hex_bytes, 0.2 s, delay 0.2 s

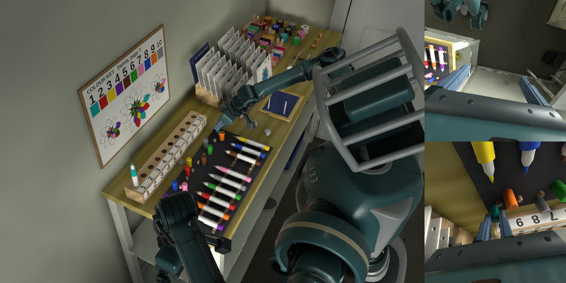R 29 990 1095, -45 86 23, -46 0 -89, 17. L -58 763 390, 0 100 0, -47 0 -88, 110. Base. Camera 1022, 0 70 71, 100 0 0

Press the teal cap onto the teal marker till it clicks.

78E835791800800800FFF800800800800800800000800800800
